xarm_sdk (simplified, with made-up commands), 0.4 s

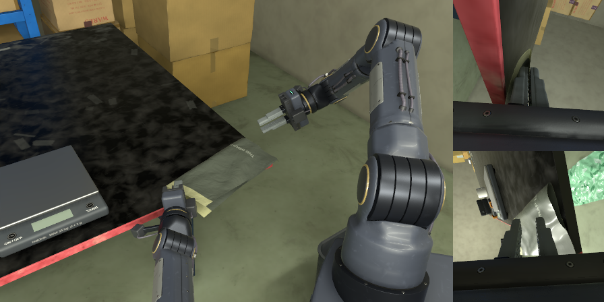R 322 -632 870, 81 42 -41, -39 -15 -91, 19. L 503 -384 820, 24 -96 -15, 18 -10 98, 2. Camera 259 333 1524, 14 -78 -62, -98 -19 3
right.set_servo_cartesian([321.7, -632.0, 870.2, -114.3, 2.3, -63.9])
right.set_gripper_position(144)
left.set_servo_cartesian([502.8, -383.8, 820.2, 98.5, 8.5, 15.4])
left.set_gripper_position(13)

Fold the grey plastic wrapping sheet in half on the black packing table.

right.set_servo_cartesian([331.6, -614.4, 889.2, -129.2, -1.6, -56.5])
right.set_gripper_position(295)
left.set_gripper_position(26)
